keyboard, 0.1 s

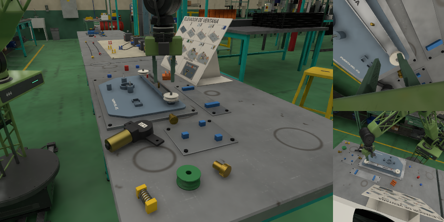R -9 215 696, 0 100 0, 100 0 3, 44. Base. Camera 301, 0 42 91, 100 1 0

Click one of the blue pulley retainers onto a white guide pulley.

> a14 w19 x10
